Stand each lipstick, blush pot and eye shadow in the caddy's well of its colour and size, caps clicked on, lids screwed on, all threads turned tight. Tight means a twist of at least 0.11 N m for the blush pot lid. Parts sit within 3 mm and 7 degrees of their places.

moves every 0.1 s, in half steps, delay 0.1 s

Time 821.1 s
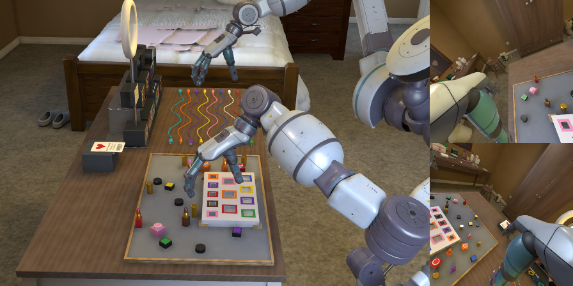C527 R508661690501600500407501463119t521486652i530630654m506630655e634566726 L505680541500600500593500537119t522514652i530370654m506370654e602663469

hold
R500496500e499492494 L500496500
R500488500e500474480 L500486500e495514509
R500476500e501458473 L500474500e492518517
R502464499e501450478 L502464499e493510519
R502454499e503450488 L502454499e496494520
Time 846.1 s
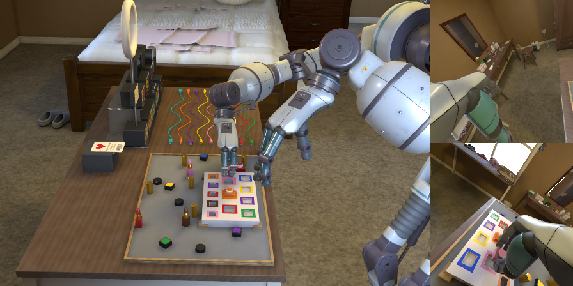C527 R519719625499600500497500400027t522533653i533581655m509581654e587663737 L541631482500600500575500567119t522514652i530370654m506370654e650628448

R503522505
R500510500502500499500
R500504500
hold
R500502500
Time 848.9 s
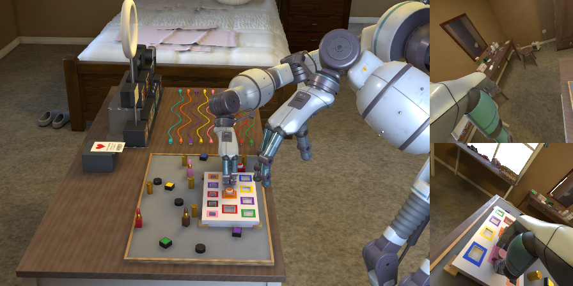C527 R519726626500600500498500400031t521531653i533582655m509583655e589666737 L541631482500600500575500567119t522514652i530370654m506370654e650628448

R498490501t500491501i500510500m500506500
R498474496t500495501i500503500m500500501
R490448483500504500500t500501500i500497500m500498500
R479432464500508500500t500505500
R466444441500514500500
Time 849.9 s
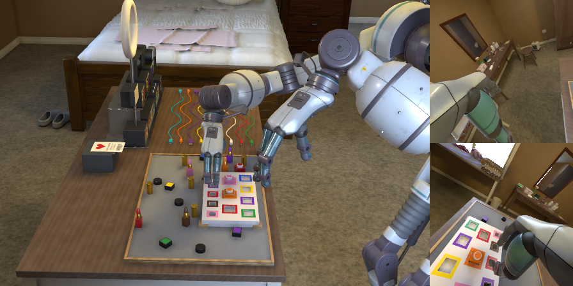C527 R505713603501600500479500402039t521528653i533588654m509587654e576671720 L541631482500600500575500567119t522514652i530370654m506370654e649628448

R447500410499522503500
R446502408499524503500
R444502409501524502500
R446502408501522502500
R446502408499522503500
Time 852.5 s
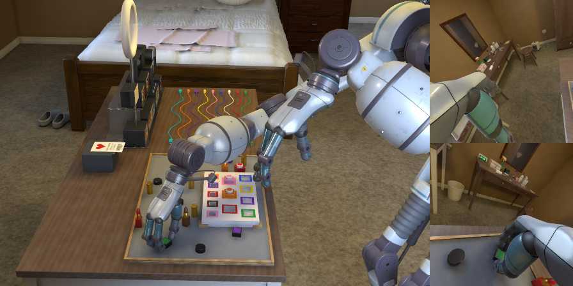C527 R470732546500600500435500424030t521533653i533584654m509584654e559680654 L541631482500600500575500567119t522514652i530370654m506370654e649628448

Rt500503500i500496500m500496500
Rt500499500i500496500m500499500
R503498501t500503499i500499500
R511488506500496500500t501508498i500498499m500498499
R526472514500492500500t501513497i499497499m500496499
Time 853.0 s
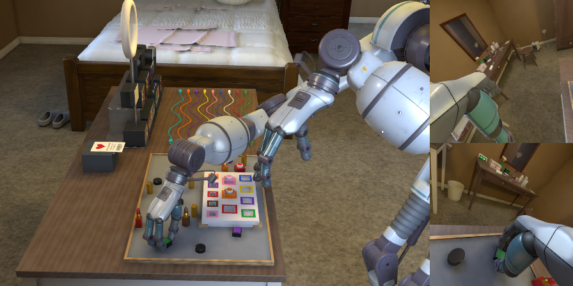C527 R471731547500600500435500424025t521534653i534580655m509580654e559680655 L541631482500600500575500567119t522514652i530370654m506370654e649628448

R550454527502484499500m500495498e499496558
R573444539502476499500i499495498e502496579
R588458547499472498500i500494499m500494498e512502587
R594480549499470498500e520508586
R594496551501470497500e523508582
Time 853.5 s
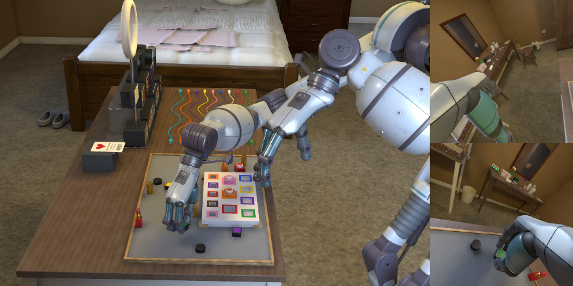C527 R485721554498600501449500414022t522537653i533580654m509580654e560680671 L541631482500600500575500567119t522514652i530370654m506370654e649628448

R594502551501470497500e524506579
R594502551500468496500
R596502550500468496500
R596500550501470497500
R594500549501470497500
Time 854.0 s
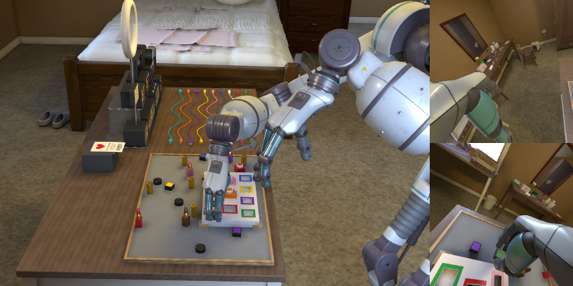C527 R510721567498600500474500403022t522537653i534580655m509580654e567682692 L541631482500600500575500567119t522514652i530370654m506370654e649628448

R585500544501472497500
R573502539500476496500
R552510526500484496500
R532514516501490497500
R514518507
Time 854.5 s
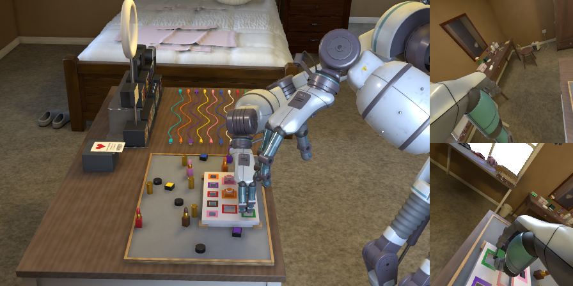C527 R531721578499600500496500400022t522537653i534580655m509580654e574681706 L541631482500600500575500567119t522514652i530370654m506370654e649628448

R504516503
hold
R500504500
R500502500
hold
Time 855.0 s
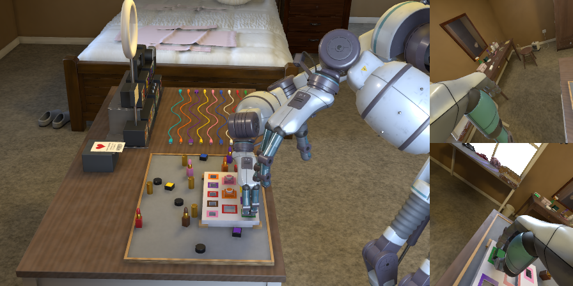C527 R533724579500600501498501400022t522537653i534580655m509580654e575681707 L541631482500600500575500567119t522514652i530370654m506370654e649628448

hold
hold
R500502500
R501504502
R501506502
R501506502
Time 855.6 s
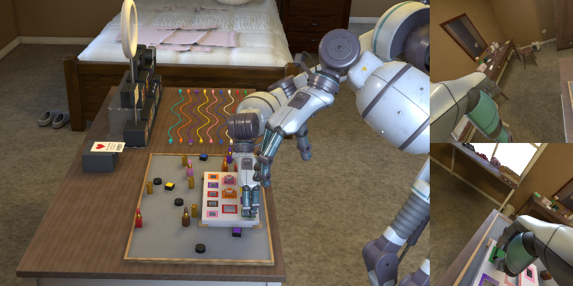C527 R533725579500600501498501400022t522537653i534580655m509580654e575681707 L541631482500600500575500567119t522514652i530370654m506370654e649628448

R500506500
R500506500
R500506500
hold
hold
Rt501505499i499497499m500497499
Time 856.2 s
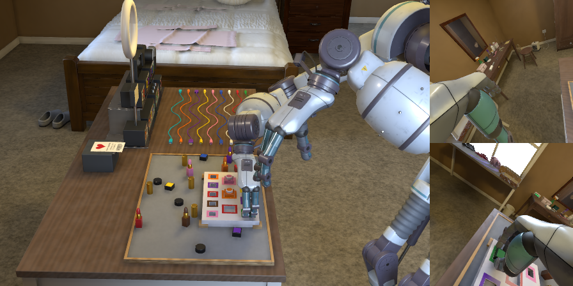C527 R533726579500600500498500400022t522537653i534580655m509580654e575682707 L541631482500600500575500567119t522514652i530370654m506370654e649628448

R500506500t500501500i500500501m500499500
Rt500499500i500501500m500501500
Rm500501500
Rt500500499i500502500m500502500
Rt500499500i500503500
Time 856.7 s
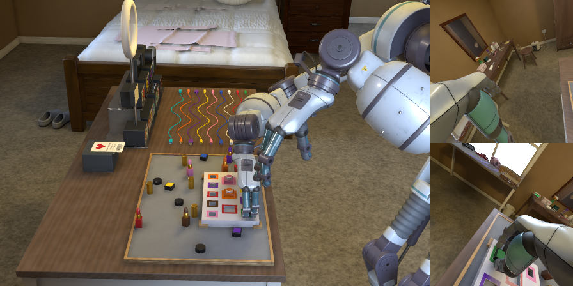C527 R533726579500600501498501400025t521535653i534580655m510581654e575682707 L541631482500600500575500567119t522514652i530370654m506370654e649628448

Rt500495500i500507500m500505500
R498504501500500500500t500493500i500510500m500505500
R499492498500496500500t500491500i500510500
R498478496500490500500t500492500i500508500
R495470489500480500500t500498500i500501500
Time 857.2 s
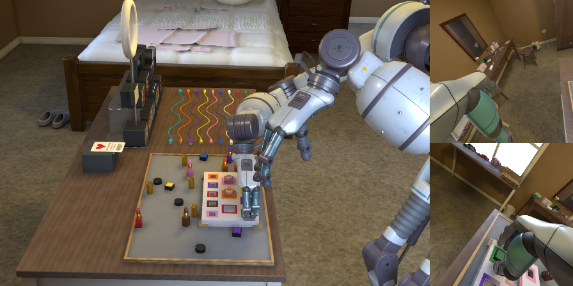C527 R533725579500600501500501400040t521528653i534590654m510587655e575682707 L541631482500600500575500567119t522514652i530370654m506370654e649628448

R491474486500470500500t500501500i500497500
R490486483500464500500m499500500
R492494482500462500500t500502500
R492500482500462500500i500499500
R492500482500462500500
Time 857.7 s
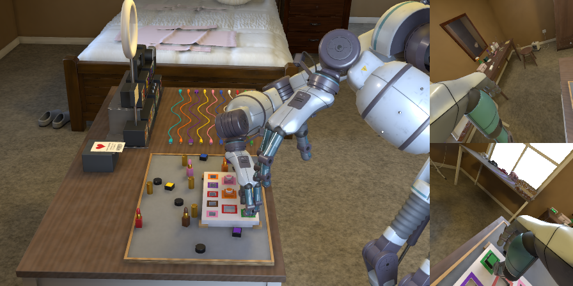C527 R530721575499600500532500405038t521528653i534588654m509587655e568679697 L541631482500600500575500567119t522514652i530370654m506370654e649628448

R492500482502462499500
R491498480502462499500
R491500480502462499500
R492502482500462500500
R492500482500462500500e474484450
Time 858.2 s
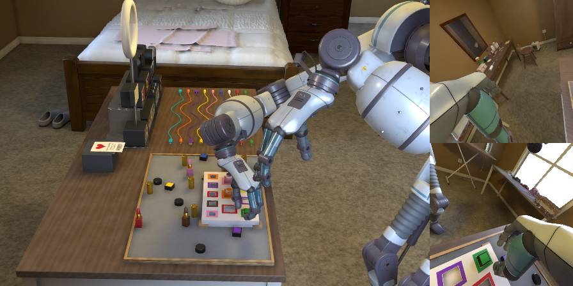C527 R528721570500600500560501420038t521529653i534587654m509587655e562678687 L541631482500600500575500567119t522514652i530370654m506370654e649628448

R492498482502462499500
R492498482502462499500
R492500482500462500500
R492502482500462500500
R492500482503462501500
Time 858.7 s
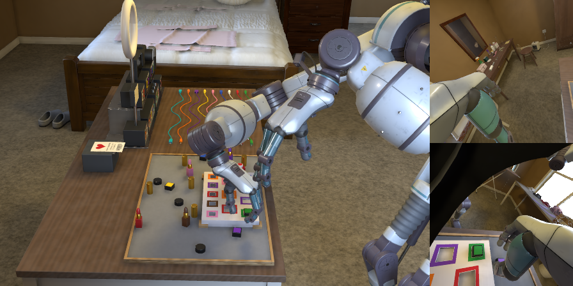C527 R526721566500600500584500446038t521529653i534587654m509587655e556674673 L541631482500600500575500567119t522514652i530370654m506370654e649628448

R492500482503464501500
R492500482500464500500
R492500484500466500500
R493502486501470502500
R495512489501480502500
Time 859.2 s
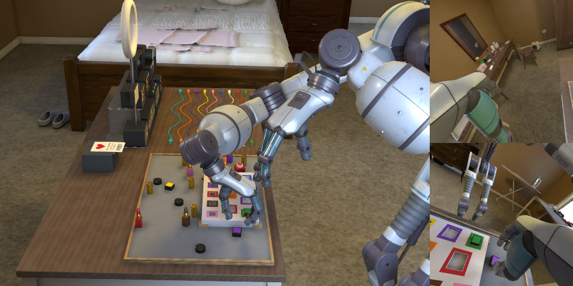C527 R524721561500600500597500477038t521529653i534587654m509587655e553670658 L541631482500600500575500567119t522514652i530370654m506370654e649628448

R497526495502488499500
R499526498502494499500
R499518498
R500510500
R501506502
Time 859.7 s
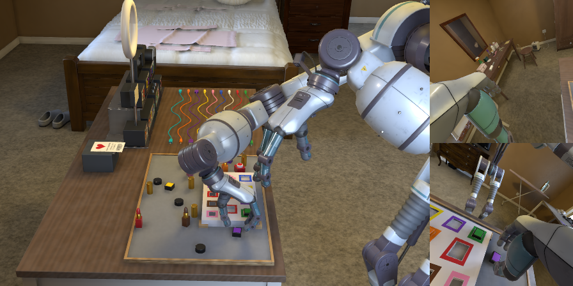C527 R523726560500600501599500485038t521529653i534587654m509587655e553670652 L541631482500600500575500567119t522514652i530370654m506370654e649628448

hold
hold
hold
R500514500
R500526500i500499500m500498500e503502501
R501528502t500504500i500496500m500495500
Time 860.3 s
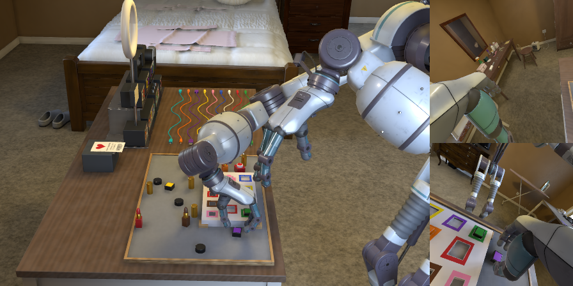C527 R523728560500600501599500485038t521529653i534587654m509587655e553670652 L541631482500600500575500567119t522514652i530370654m506370654e649628448

R500518500
Ri500496500m500495500
R500504500t500503500i500496500m500495500
Rt500503500i500496500m500495500
Ri500496500m500495500
